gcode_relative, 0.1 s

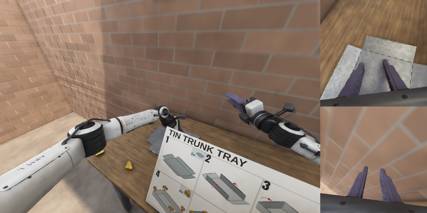R 705 -255 268, 96 29 -2, 14 -53 -84, 32. L 590 -73 18, 3 -59 -80, -100 -5 0, 50. Base. Camera 155 15 532, 83 13 -54, 16 -99 0

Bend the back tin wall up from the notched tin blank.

T1 G91 G1 X1.7 Y13.7 Z-21.5 A-1.3 B3.8 C1.2 S32.0
T2 G91 G1 X0.0 Y0.0 Z0.0 A0.0 B0.0 C0.0 S50.0
